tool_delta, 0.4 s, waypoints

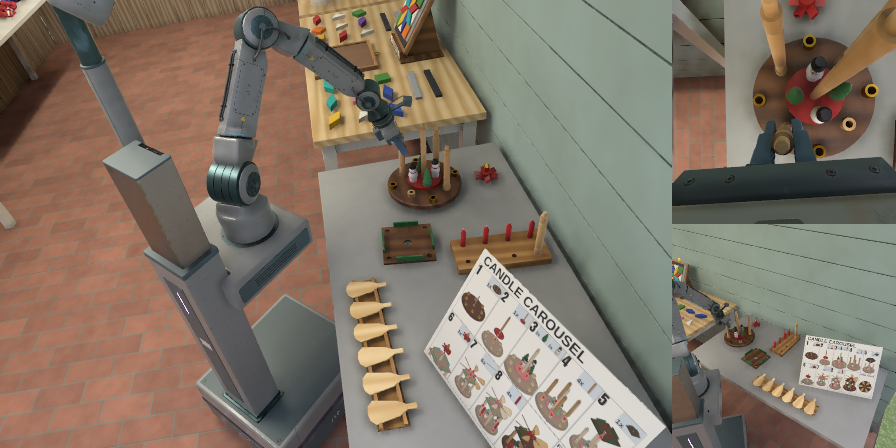R 82 899 1288, 40 91 6, 14 1 -99, 18. Base. Camera 1027, -10 67 73, 99 14 0

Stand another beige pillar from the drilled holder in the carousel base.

R500500501499500500524 B500500500
